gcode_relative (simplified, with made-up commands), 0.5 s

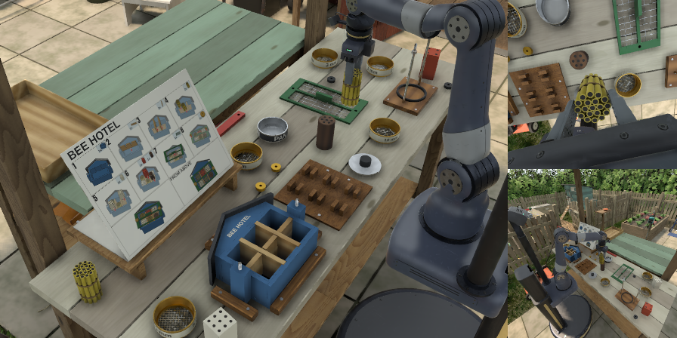R 458 -150 263, 0 0 -100, 11 -99 0, 50. Base. Camera -102 1113 1139, 43 -60 -67, -81 -58 0

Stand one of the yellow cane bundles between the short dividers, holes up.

G91 G1 X-0.4 Y0.3 Z0.2 A0.0 B0.0 C0.0 S44.6
M100 (base) -22.6 141.8 0.1
